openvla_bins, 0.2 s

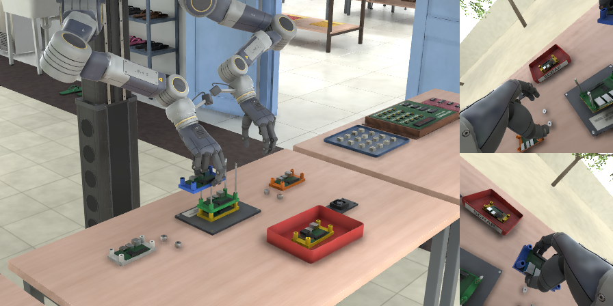R -57 60 1756, -1 93 37, 72 26 -64, 50, tips 15 14 124, 24 79 125, 6 79 125, -10 42 56, -22 42 51. L 78 -19 2004, -1 93 37, -73 -26 64, 63, tips 15 -8 125, 24 -85 126, 7 -86 126, -10 -40 66, -22 -39 60. Base. Camera 1686, 1 -93 -37

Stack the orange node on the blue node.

135 104 152 128 128 128 94 128 128 128 128 128 128 128 128 128 128 128 128 128 128 128 147 143 157 128 128 128 168 128 128 128 128 128 128 128 128 128 128 128 128 128 128 128 128 128 128
